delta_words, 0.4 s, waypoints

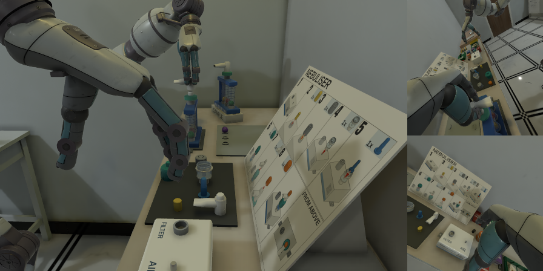R -107 159 319, 0 100 0, 100 0 -8, 119, tips 21 -14 152, 30 130 154, 6 130 155. L -51 171 921, 0 100 0, -17 0 99, 15, tips 22 -41 153, 29 -74 154, 5 -78 154. Base. Camera 1187, -1 38 93, 100 2 0

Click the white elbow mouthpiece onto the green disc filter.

R right 0 L left 2 down 6 away 2 tipnear 2 cw 2 close 14t501485495i500510497m501509496 B500500500
